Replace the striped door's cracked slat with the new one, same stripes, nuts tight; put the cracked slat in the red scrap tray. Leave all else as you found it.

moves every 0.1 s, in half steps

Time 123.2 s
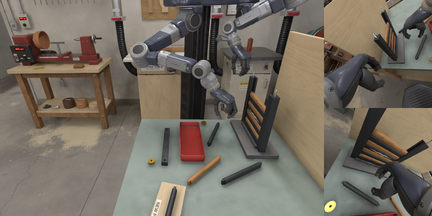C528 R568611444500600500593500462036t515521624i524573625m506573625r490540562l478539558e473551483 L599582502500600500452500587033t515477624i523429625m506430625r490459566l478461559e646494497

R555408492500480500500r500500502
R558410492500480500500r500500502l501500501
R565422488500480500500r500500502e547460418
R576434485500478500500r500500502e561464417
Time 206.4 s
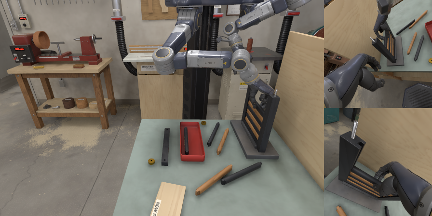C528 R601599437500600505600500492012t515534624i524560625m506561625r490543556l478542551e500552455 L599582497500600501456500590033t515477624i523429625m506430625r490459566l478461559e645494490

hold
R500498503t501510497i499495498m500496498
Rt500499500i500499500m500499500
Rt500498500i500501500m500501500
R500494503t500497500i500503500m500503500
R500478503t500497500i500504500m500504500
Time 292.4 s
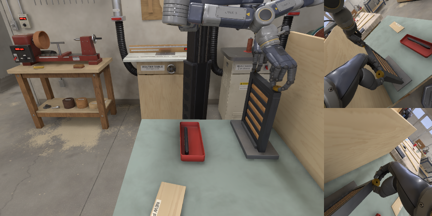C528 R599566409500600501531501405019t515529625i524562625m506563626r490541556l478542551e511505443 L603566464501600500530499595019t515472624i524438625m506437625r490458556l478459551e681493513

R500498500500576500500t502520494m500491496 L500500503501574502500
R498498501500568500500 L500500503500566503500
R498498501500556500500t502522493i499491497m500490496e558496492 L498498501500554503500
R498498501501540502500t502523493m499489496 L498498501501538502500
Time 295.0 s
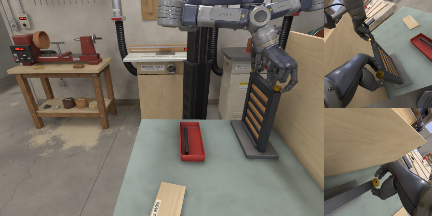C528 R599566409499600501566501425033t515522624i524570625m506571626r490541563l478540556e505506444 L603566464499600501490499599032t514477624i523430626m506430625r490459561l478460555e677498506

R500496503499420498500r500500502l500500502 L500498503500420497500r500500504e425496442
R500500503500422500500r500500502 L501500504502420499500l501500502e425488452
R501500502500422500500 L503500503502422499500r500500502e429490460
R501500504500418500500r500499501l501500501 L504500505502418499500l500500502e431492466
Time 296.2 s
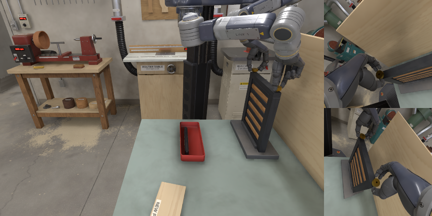C528 R599565409500600500572500569032t515523624i524570625m506571626r490540566l479539560e526521439 L603565464500600500401500485032t515477624i523430626m506430625r491460566l479461559e641490490

L501500504500500500500
hold
hold
hold
hold
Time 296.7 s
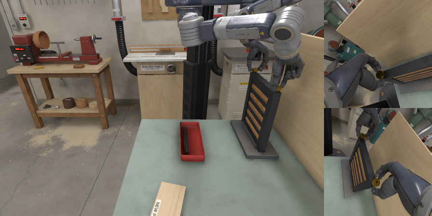C528 R599565409500600500572500569032t515523624i524570625m506571626r490540566l479539560e526521439 L603566464500600500401500485032t515477624i523430626m506430625r491460566l479461559e641490490

R502500506 L503498503
L504498505
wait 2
L500500503
Rt500504500i500496500m500495500 Lt500496500i500505500m500504500
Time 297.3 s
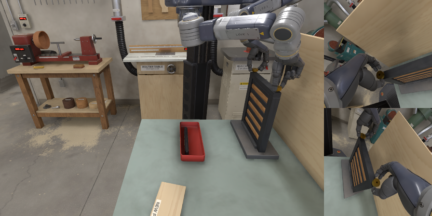C528 R599566409500600500572500569032t515523624i524570625m506571626r490540566l479539560e526521439 L604566464500600500401500485032t515477624i523430626m506430625r491460566l479461559e642490490

R503498503t500505500i500495500m500494500 Lt500495500m500505500
Rm500494499 Li500506500
Rt500504500i500495500m500494499 Lt500501500i500506500m500505500
Rt500499500i500495500m500495500 Li500506500m500505500
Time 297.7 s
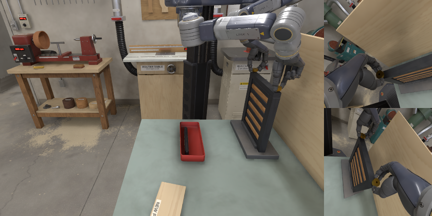C528 R599566409500600500572500569023t515527624i524565625m506564625r490540566l479539560e526521439 L603566464500600500401500485023t515474624i524436626m506435625r491460566l479461559e642490490

Ri500495500m501500500 Li500504500m500505500
Rt500506499i499499499m500499499 Lt500495499i500502499m500501499
Rt501516496i499497498m500496497r500501498l500501498 Lt501488498i499504498m500503498r500500497l500500499
R498498501500504500500t501518495i499496498m499494497r500500497l501500497 L498500501500502500500t501481495i499507497m500505497l501500497
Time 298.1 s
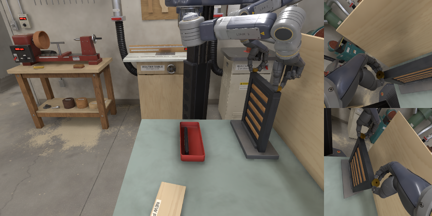C528 R599566409500600500572500569022t515526625i524563625m506563625r490540566l479539560e526521439 L604566464500600500401500485022t515475624i524438626m506438625r491460566l479461559e642490490

R500498503500518500500t501515496i499494498r500500497l501501497 L501498502500516500500t501481495i498509497m500507497
R501496504500536500500i499493498m500493497r500500497l501501498 L503498503500536500500i498510497m499509497r500500497e508486507
R503496503500558500500r500500497l501500498 L503498503498558501500t501482495l500500498
R503498503500574500500t502514496i499492498r500500497l500500498 L503498503498576501500i499510497r499500497l500500498e537492514
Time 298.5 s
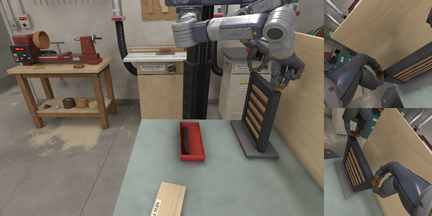C528 R599566409499600500588501548020t515528624i524563625m506563625r490540562l479540556e518523440 L604566464500600500401500511019t516473624i523439625m506438625r491460562l479461556e644488492

R503496503500582500500t502515496m499492498r500500497l500500498e430492518 L500498503500582500500t501481494r499500497l500499498
R501496502500584500500l500500498 L500498503500582500500t501480494m500508496l500499498e549494519
R501496502499584498500t502516495m499492497r500501497l500501498 L501500504500584500500r500499497l500499498e565512520
R501496502499584498500t502517495i498492497l500501498 L501500504500584500500t500481494m500509496l500499498e580532523
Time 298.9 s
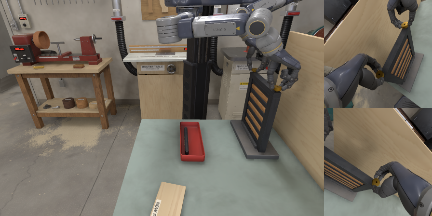C528 R599566409499600500599501487019t515528624i524563625m506563625r490540559l479540553e504518444 L603566464500600501426500568018t516472624i524439625m506438625r490460559l478460553e655488496

R503496500500582497500i498491497 L500498503498580501500e582536529
R504496502502578499500t502518495m500492497r499501499l500501499 L501498502498576501500r500499498l500499498
R503496503502578499500t502519494i498491497l500501499e519472495 L501498502500576500500
R501496502502580499500r500501499 L500498503500578500500
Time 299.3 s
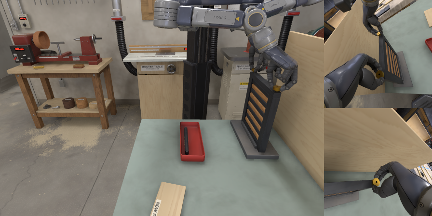C528 R599566409499600500575501434019t515528624i524563625m506562625r490541557l478542551e503507445 L603566464500600500477500597018t516472624i524439625m506438625r490458556l478458551e671492504

R501496502500582500500r500502499 L500500503500580503500r500498499e571510563
R501496502500584500500 L501498504500582503500
R501496502500580500500 L501498504500580500500
R501496502500576500500 L500500503500574500500e538518541
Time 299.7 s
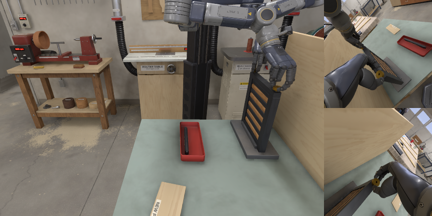C528 R599566409500600501524501403019t515528624i524563625m506562625r490543556l478542551e514503442 L603566464500600500537499593018t516472624i524439625m506438625r490457555l478458551e684495516

R501496502500568500500 L500498503500566500500
R501496502500556500500 L500498503498554501500
R501498502500540500500 L500498503500538503500
R501498502500520500500 L500498503501520502500
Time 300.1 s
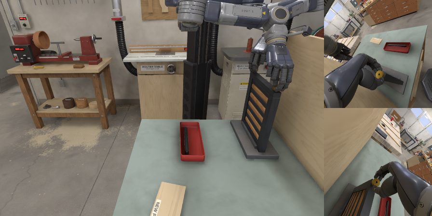C528 R599566409501600500483500401019t514528624i524563625m506563625r490543556l478542551e525503440 L603566464500600500571500571018t516472624i524439625m506438625r490457555l478458550e689501520

hold
R498496501501502502500
Re506494501
hold
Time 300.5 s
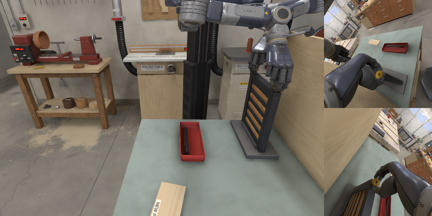C528 R599566409500600500480500402019t514528624i524563625m506563625r490543556l478542551e526503440 L603566464499600500573500569018t516472624i524439625m506438625r490457555l478458550e689502520

hold
Lt499482494i498510496
hold
hold
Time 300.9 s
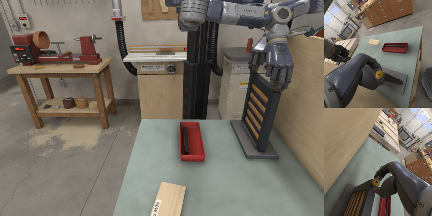C528 R599566409500600500480500402019t514528624i524563625m506563625r490543556l478542551e526502440 L603566464499600500572500569018t515472624i524439625m506438625r490457555l478458550e689502520

L498498501
hold
hold
R501498502500496500500t502512497i499494499m500495498 L500498503500496500500t500488497i499506498m500505498
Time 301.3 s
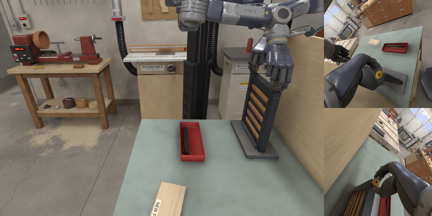C528 R599566409500600500480500402019t514528624i524563625m506563625r490543556l478542551e526502440 L603566464500600501572500569018t515472624i524440625m506438625r490457555l478458550e689502520

R501498502500488500500t500502500i500499500m500499500 L500498503500488500500t500498500i500501500m500501500e494480499
R501496502500472500500t500499500i500501500m500501500 L500498503499474498500t500501500i500499500m500499500
R500498503502458499500t500498500i500503500m500503500 L500498503499458498500t500502500i500497500m500498500e484472490
R500500503502442499500t500498500i500504500m500504500e444504510 L500500503500442500500t501503500i500496500m500497500e490514478
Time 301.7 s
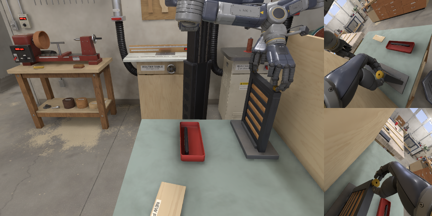C528 R599565409500600500499500400023t514526624i524564625m506564625r490543556l478542551e521503440 L603566464500600500558500581023t515474624i524438625m506435625r490457555l478458550e687496519

R500500503500428500500t500497500i500505500m500506500r500499501l500499501 L501500502500428500500t501505500i500493500m500495500r500501501l500501501e484540461
R500498503500420500500r500499502l500500503 L501498502500418500500t500502500i499493500m500495500r500501502l501503503
R500498503499414498500t501499500r500498506l500499504e434520517 L500498500500412500500r500502506l500501504
R497500503499414498500i500501500r500499504l501497504e449516516 L498498501500414500500i500498500r500501504l500501503
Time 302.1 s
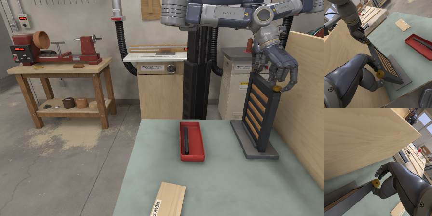C528 R600566409499600501555501417031t514523624i524569625m506570625r490542559l478541554e507505444 L603566464499600500503500600032t515477624i524430625m506430625r490458558l478460553e680500509

R497498503500420500500i500501500r500499507l501498505 L498498501500418500500r500503504l501500506
R500498503500424500500r500499505 L501500504502422499500r500501505l501501504e426492447
R501500504500424500500m501500500r500499503 L504502505502424499500l501500504e425486455
R501500504500422500500r500500502l500500502 L503500503502422499500r500499503l500500502
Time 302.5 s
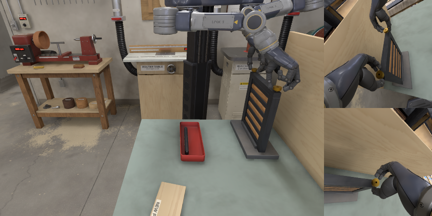C528 R599566409499600501592501461032t515523624i524570625m506570625r490540565l479539558e502513445 L603566464499600500446500584032t515477624i524429625m506430625r490460564l479461558e665498497

R501500504498416501500r500500501 L501498504502418499500e430486467
R501500504497410500500 L501500504502412499500e424468476
R501498504499406498500 L501498504499408498500e431466484
R499500506500404500500 L501498504500406500500e437472489
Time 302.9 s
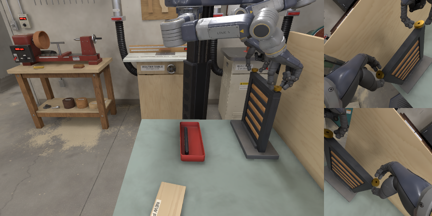C528 R599565409500600500597500526032t515523624i524570625m507570625r490540566l478539560e511522441 L603566464500600500406500534032t515477624i524429625m506430625r490460565l479461560e649494491

R502500506498416501500 L503498503500418500500e451472496
R502498506498438501500 L503498503500438500500e466480499
R501498504498462501500 L501498504500462500500
R500498503500484500500
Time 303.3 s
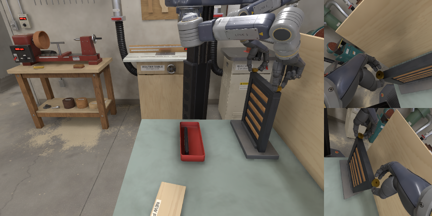C528 R599566409500600500573500568032t515523624i524570625m507570625r490540566l478539560e526521439 L603565464500600500401500486032t515477624i524429625m506430625r490460565l479461560e641489490

hold
R498498504
hold
L503500503
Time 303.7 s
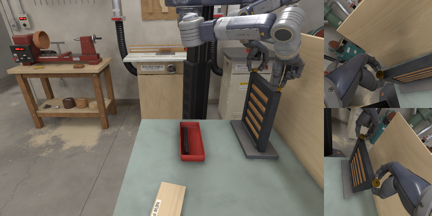C528 R599565410500600501572500569032t515523624i524570625m507570625r490540566l478539560e526521439 L603565464500600500401500485032t515477624i524429625m506430625r490460565l479461560e641490490

hold
hold
L503500503
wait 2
Rt500501500m500499500 Lm501501500
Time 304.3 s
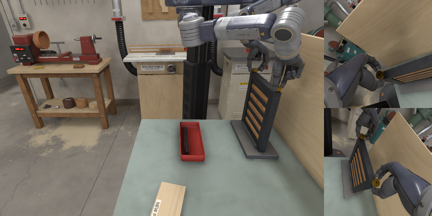C528 R599566409500600501572500569032t515523624i524570625m507570625r490540566l478539560e526521439 L604566464500600500401500485032t515477624i524429625m506430625r490460565l479461560e641490490

Rt500505500i500496500m500495500 L503498503498500501500t500495500i500505500m501505500
R501498502498500501500t500505500
Rt500505500i500496500m500495500 Li500505500m500505500
R501498504t500505500i500495500m500495500 Lt500501500i500505500m500505500
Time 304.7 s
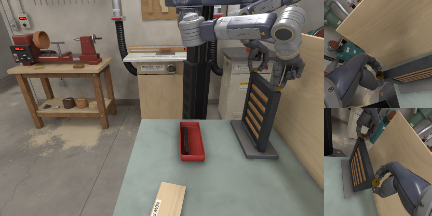C528 R599566409499600500572500569024t515527625i524566625m507566625r490540566l478539560e526521439 L604566464500600500401500485025t515474624i524434625m507435625r490460565l479461560e642490491

Rt500500499m500499500 Li500505500m500505500
Ri500498500 Li500505500m500501500
Rt501509498i499498499m499496498r500500499l501500499 L501500504i500505500
R500500503499502498500t501517496i499495498m499492497r500500497l501500497 L501500504500502500500i500505500
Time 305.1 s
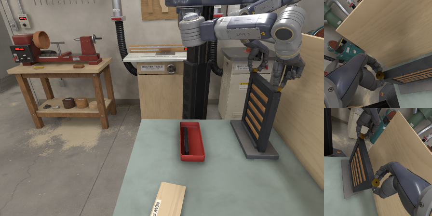C528 R599565409499600500572500569023t515526624i524564626m507565626r490540566l478539560e526521439 L604566464500600500401500485023t515476624i524439625m507437626r490460565l479461560e642490491

R500498503499516498500 L500500503500516500500t500496499i499501499m500503499
R501498504500536500500i499494498r500500497l501500497 L500498503500536500500t501490498i499503498m499505498r500500499l500500498
R501498504500558500500t502514496r500500497l501500497e445508508 L501498504500558500500t501489498m499505498r500500497l501500497
R503498503500576500500r500500497 L501498504500576500500t500489498i499506498m500506498e536494512
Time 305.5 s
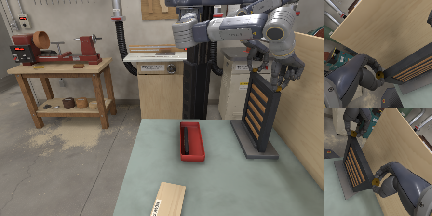C528 R599566409499600500588501548020t514529624i524564625m506563625r490540562l479539556e518523440 L604566464500600500401500511020t516474624i524440625m506438625r490460564l479461558e644488492

R503498503500584500500i499493498r500500497l500500498e430494518 L501498504500582500500t499487497i499507498m500506498r500500497l501499497
R503498503500584500500r500500497l500500498 L501498504498584501500t498486496m500507497r500500497e553494521
R503498500500584500500 L501500504498584501500t498484495i498509497m499508496l500500498e568514520
R503496500499584498500r500501498l500501498 L501500504500582500500t498482495i498510497m499509496r499500497l500500498e582538522
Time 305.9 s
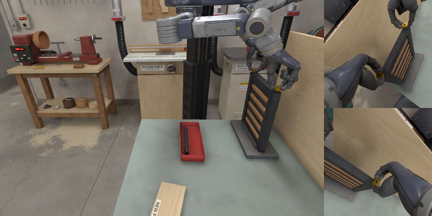C528 R599566409499600500600501495019t515529624i524564625m506563625r491540559l479539553e504518444 L603566464500600500421500562019t517473624i524440625m506438625r491460561l479460555e655488496

R504496502499580498500 L501498504500580500500l500500498
R504496502500578497500t501515496 L503498503500578500500i498511496m500510496r500499497l500499498
R503498503502578499500t501518495i499492498m500493497r499501499l500501499e517462496 L503498503500578500500l500499498
R501498502502580499500t502520494i499491498m500492497 L502498506500580500500
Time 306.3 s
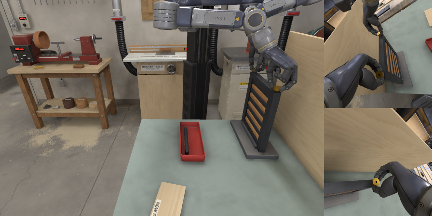C528 R599566409499600500575501434019t515529624i524564625m506563625r490541557l479541552e503507445 L603566464500600501477499597018t516473624i524440625m506438625r490459558l479459552e671492504

R503498500500582500500l500501499 L502500506498582501500r499499499l500499499e571510563
R503498500500584500500i498491497r500501499 L502500506500582503500
R503498500500582500500 L504498505501580502500
R503498500500578500500 L504500505501576502500r500499499l500500499e541518544
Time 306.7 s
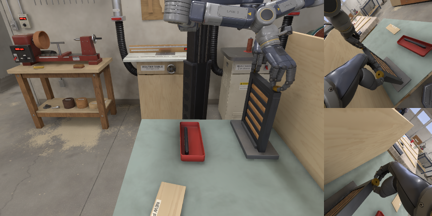C528 R599566409500600501531501405019t514529624i524563625m506562625r490542556l478542551e514503442 L603566464500600501530499595018t516472624i524440625m506438625r490458557l478458551e684495516

R501498502500570500500 L503498503498566501500
R501498502501556502500 L503498503498554501500
R501498502501538502500e545500495 L503498503501538502500
R501498502501520502500 L503498503501518502500
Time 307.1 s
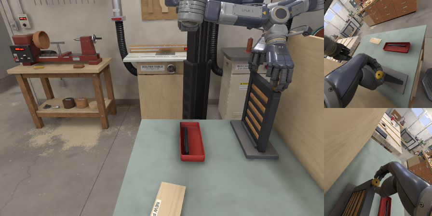C528 R599566409501600501483501401019t513529624i523563625m506562625r490542556l478542551e525502440 L603566464500600500571500570018t515472624i524440625m506438625r490457556l478458551e689500520

hold
hold
R501498502500496500500t504517495i499494498m500494497r500501500 L503498503500494500500t499486496i498508497m500509496
R501498502500488500500t501506498i500498499m500498499 L504498502500486500500t500495499i499503499m500503499
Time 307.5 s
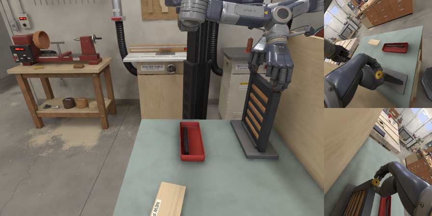C528 R599566409500600500482500402019t513529624i523563625m506563625r490542556l478542551e526502440 L603566464500600500572500569018t515472624i524440625m506437625r490457556l478458551e689500520

R501498502500474500500t500499500i500501500m500501500r500499500 L503498500502472499500t500501500i500499500m500499500
R501498502500458500500t499498500i500502500m500502500r500499500e465502505 L503498500503456500500t501502500i500498500m500499500
R501498502501440502500t499497500i500503500m500503500 L504500502501440502500t501503500i500497500m500498500e486506480
R500498503501428502500t500497500i500504500m500504500 L503500503500428500500t500504500i500497500m500497500e483536463
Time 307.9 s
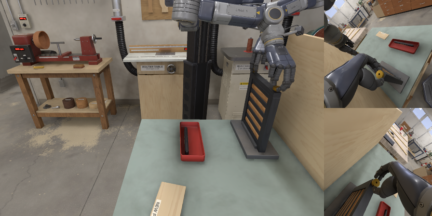C528 R599566409500600501512501401025t513526624i524566625m506565625r490542556l478542551e518502441 L603566464500600501548499588024t515474624i525437626m507434626r490457556l478458551e687497518

R500500503500420500500t501496500i500504500m500506500r500499502l501498502 L503500500500418500500i499492500m500494499r500502503l500501501
R500500503499414498500t501498500m500504500r500499506l500498505e434520517 L503500500500412500500t500501500i499493499r500502506l501502505
R498498501499416498500t501499500l501498505e449514516 L498498501499414498500m500497499r500502506l501501504
R497498503500420500500l500499503 L498498501499418498500i500499500r500500503l501501506
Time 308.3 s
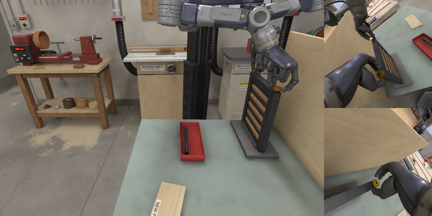C528 R599566409499600500568501427032t514523624i524569625m506570625r490540561l479539555e505505444 L604566464499600500487500599033t515477624i524429625m507429625r490460561l478460554e676499506

R498498501500424500500i500501500r500500502l500500502 L500500503502422499500m500501500r500500502e428492445
R501500502500424500500r500500502l500500502 L503502503503422500500r500500502l500501504e427490454
R501500504500422500500r500500502 L503500503500422500500i500501500r500500502l500500502
R501500504500416500500t501501500r500500502l500500502 L503500503502418499500r500500502e430486467
